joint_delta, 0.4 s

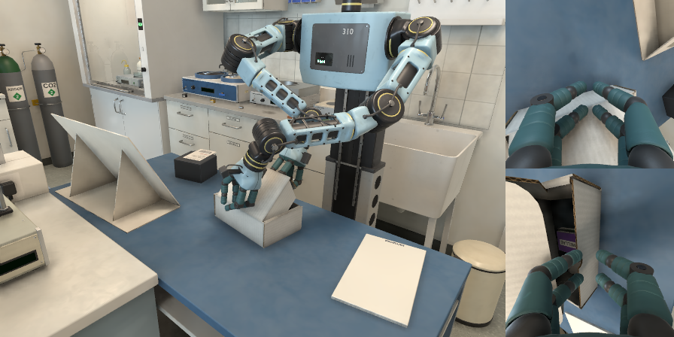R joints 83 1 -127 103 43 -74 -50, 401 11 963, 53 -6 -85, -84 10 -53, 16, tips 19 -17 132, 19 16 131, -19 16 131, -19 -17 131. L joints 48 4 -47 51 54 -67 104, 584 -10 974, 13 -44 -89, -26 -88 40, 7, tips 18 11 131, 19 -12 131, -19 -10 130, -19 12 131. Torso joints 888. Base. Camera 1162 582 1407, -69 -62 -38, -67 74 1

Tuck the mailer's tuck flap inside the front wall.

R503521510459535555436501t500500500i500500500r500501500 L495499499496499505498499t500500500i500500500m500480506r500500500 B500500500
